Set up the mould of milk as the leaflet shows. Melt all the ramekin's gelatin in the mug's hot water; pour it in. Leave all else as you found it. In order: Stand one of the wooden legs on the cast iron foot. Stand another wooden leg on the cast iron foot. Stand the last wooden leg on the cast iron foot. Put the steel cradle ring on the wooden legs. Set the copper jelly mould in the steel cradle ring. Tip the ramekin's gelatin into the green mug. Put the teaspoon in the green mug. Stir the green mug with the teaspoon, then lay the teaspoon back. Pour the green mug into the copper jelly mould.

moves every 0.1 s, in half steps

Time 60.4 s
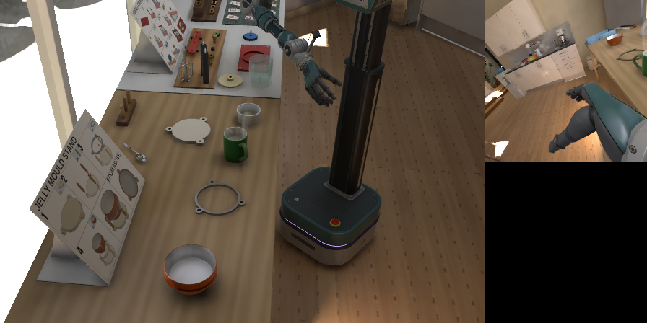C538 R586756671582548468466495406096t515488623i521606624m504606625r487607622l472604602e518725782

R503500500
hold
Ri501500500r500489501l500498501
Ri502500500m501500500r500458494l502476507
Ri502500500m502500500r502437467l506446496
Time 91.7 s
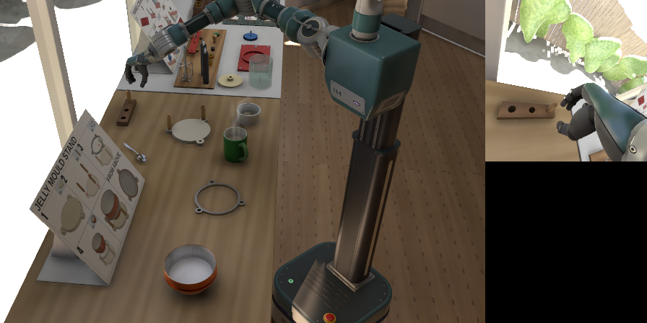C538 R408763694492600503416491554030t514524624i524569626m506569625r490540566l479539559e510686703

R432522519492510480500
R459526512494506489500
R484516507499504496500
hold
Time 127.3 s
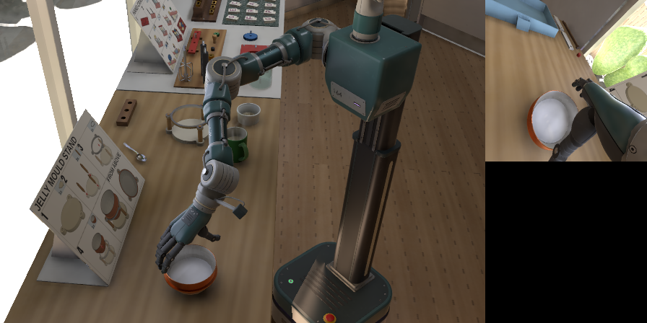C538 R474765489500600500422500437096t514464607i521629607m504629609r486621610l469616593e493695586

Rm500503498r502513493l501510491
R503502500l500506493
R501514501500502500500
R499530501
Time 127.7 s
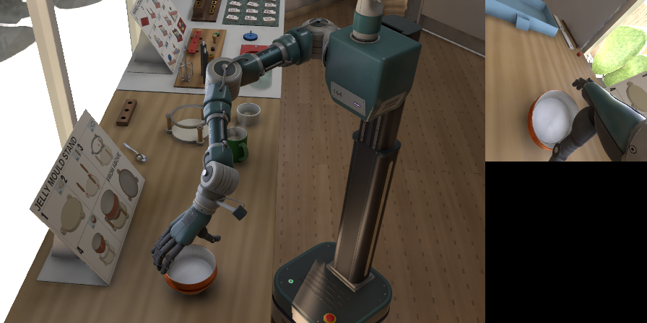C538 R474767489500600500422500438096t515464606i521630607m504630608r488630604l469624584e493696585

R500538500
R500540500499500499500
R501536501e509520489
R501530501
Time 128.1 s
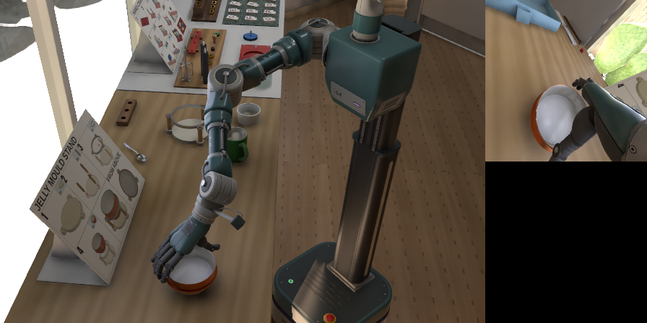C538 R473775489501600500422500438096t515464606i521630607m504630608r488630604l469625584e494700585

R504516501
hold
Rt500500501
hold
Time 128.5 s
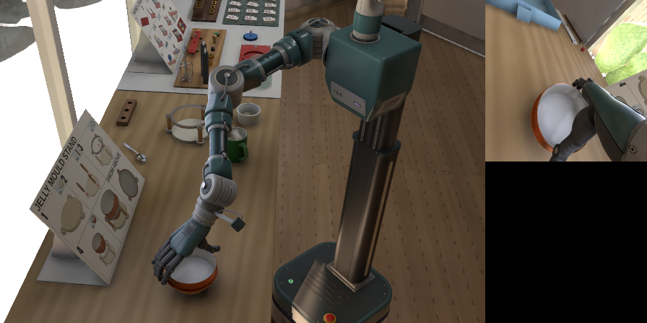C538 R473776489501600500422501438096t515463606i521630607m504630608r488630604l469625584e495701584

Rt500503504i500496503m500497503r500498503l501498502
Rt500509508i500491508m500492508r500492507l502494507
Rt500512509i500487510m500488510r500488510l502491509
Rt500504504i500487509m500487509r500488509l502492509
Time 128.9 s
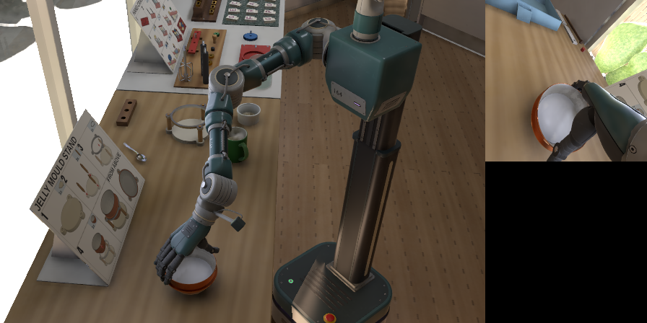C538 R473776489501600500422501438096t515468611i521623614m504621617r488621613l471617592e495701584

Rt500497496i500499500m500487508r500488508l501490508
Rt500504501i499495502m500500498r500496503l500496504
Rt500506503m500504496
Rt500510507i500495503m500504497r499500500l500500501
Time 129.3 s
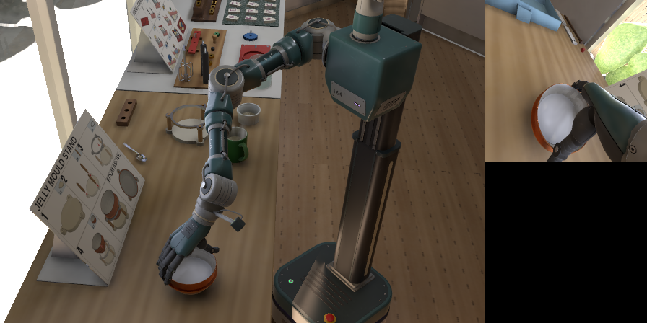C538 R473776489501600500422500438096t515468610i521622614m504618617r488615617l471612597e495701584

Rm499500500r500499500
Rt499504503i500494504m500499501
Rt499500499i500492504r500498501
hold
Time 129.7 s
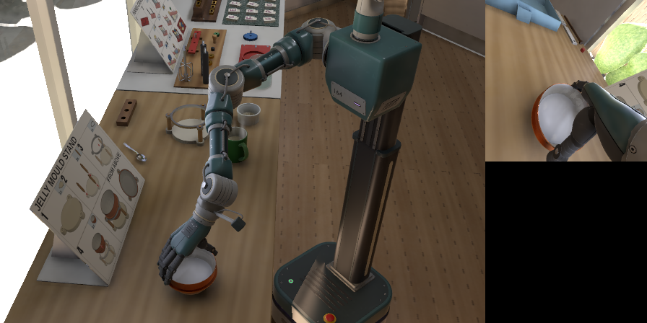C538 R473776489500600499422500438096t516475615i521623614m504618618r487614617l472611598e495701584

hold
Rt498496498i499491505r501497501
hold
hold
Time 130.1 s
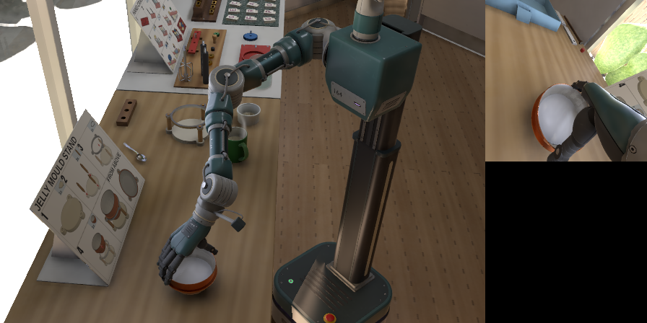C538 R473776489500600499422500438096t514471613i521622615m504618618r488613618l472611598e495701584

Rt501499499i499493504m500499500
hold
hold
Rt501504502i499494503r500501500
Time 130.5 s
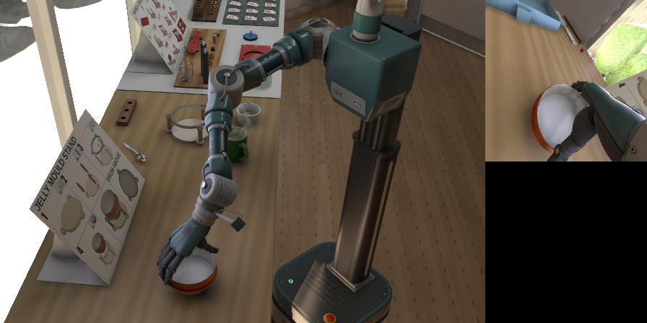C538 R473776489500600499422500438096t514468610i521621615m504617618r488612618l472611598e495701584

hold
hold
hold
hold
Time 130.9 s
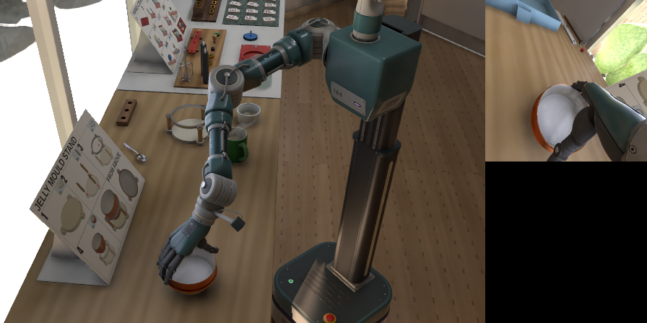C538 R473776489500600499422500437096t515468610i521621615m504617618r488614618l472611598e495701584

hold
hold
Rt501504503i499495502
hold
